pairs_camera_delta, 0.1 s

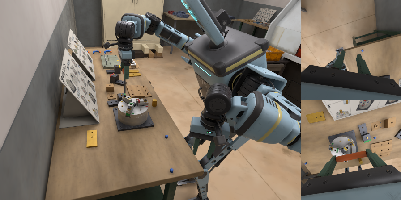R -128 -136 983, -8 84 53, -28 -53 80, 89. L 172 172 654, -7 84 53, -97 -18 16, 36. Base. Camera 661, 8 -85 -53

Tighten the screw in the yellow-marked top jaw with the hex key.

R: position x=+2 y=+1 z=-2 rotation rx=+2.7 ry=-24.4 rz=-15.4 grip=-10 | L: position x=+0 y=+0 z=+0
